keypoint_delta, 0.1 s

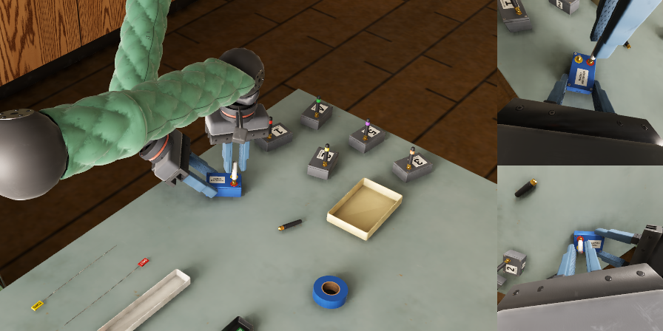R 22 1004 1238, 0 100 0, -96 0 -28, 18. L -24 1060 1249, 77 64 1, 1 0 -100, 44. Camera 1879, 3 63 78, 100 -5 0

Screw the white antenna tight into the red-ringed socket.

R499500499483500495518500505 L500501500500499510501499490
